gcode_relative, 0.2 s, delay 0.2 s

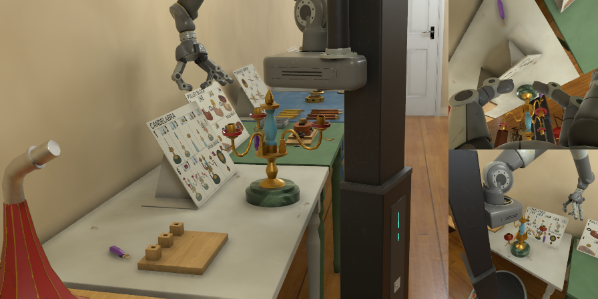R 624 -138 1111, -20 9 -98, -44 -90 1, 32, tips 0 -29 158, 30 125 157, 0 26 160, -30 125 157. Base. Camera -650 1434 1374, 58 -78 -24, -81 -58 -5

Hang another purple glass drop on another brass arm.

G91 G1 X43.0 Y7.3 Z1.8 A-2.7 B-6.6 C2.4 S31.8
